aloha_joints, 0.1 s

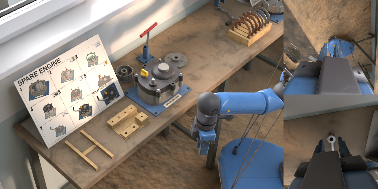R joints 76 32 47 3 -74 -35, 225 -745 47, 8 -7 -99, -67 -74 0, 47. L joints 21 6 104 0 -110 -12, 440 355 148, 0 0 -100, 16 -99 0, 24. Torso joints 791. Base. Camera 655 1375 1402, 0 -72 -70, -100 0 0
[0.367, 0.103, 1.817, -0.004, -1.916, -0.210, 0.25, 1.326, 0.562, 0.813, 0.058, -1.285, -0.603, 0.49, 0.791, 0.000, 0.000, 0.000]

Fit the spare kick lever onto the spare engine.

[0.367, 0.103, 1.816, -0.004, -1.916, -0.210, 0.25, 1.327, 0.582, 0.739, 0.059, -1.232, -0.607, 0.49, 0.791, 0.000, 0.000, 0.000]
